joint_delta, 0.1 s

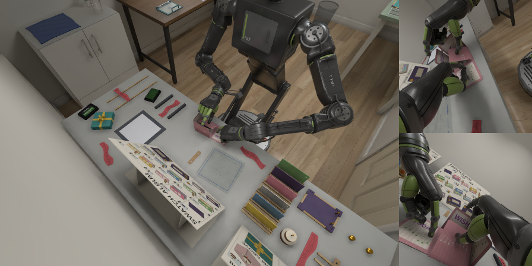R joints 19 16 -60 111 -44 -55 65, 478 41 72, 68 19 -71, 68 18 71, 50, tips 15 5 123, 15 96 126, 6 44 74, -10 40 66, -21 39 59. L joints 49 51 -66 97 94 -51 -49, 448 154 4, 3 -8 -100, -20 98 -9, 0, tips 33 -78 95, 29 -110 121, 5 -40 64, -10 -37 58, -22 -38 54. Torso joints 449. Base. Camera 888 420 838, -38 -39 -84, -70 72 -3

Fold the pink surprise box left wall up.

R490506497545508473474495t500503494i500496500m500500500r500500500l500500499 L503497491498484495510500t500500501i499510503m500500500r500500500l500500501 B500500500
